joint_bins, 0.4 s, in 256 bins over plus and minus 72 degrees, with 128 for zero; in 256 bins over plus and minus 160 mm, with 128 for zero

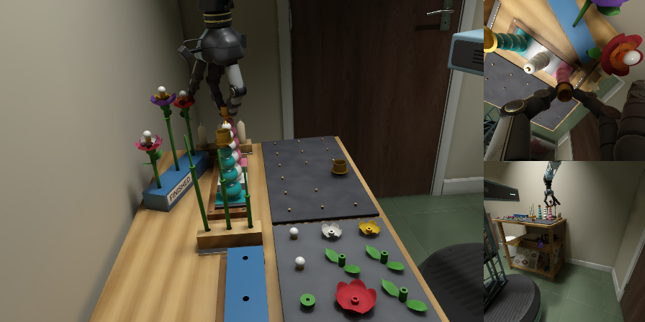R joints -35 71 74 82 108 -78 -82, 305 750 985, 5 1 -100, 97 26 5, 27, tips 0 -26 176, 30 121 160, 0 25 179, -30 121 160. Torso joints 553. Base. Camera -502 951 1252, 86 -24 -46, -31 -94 -10

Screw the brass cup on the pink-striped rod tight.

128 128 128 128 128 128 130 16 128 139 122 128 123 133 128 109 118 128 123 133 128 128 128 128
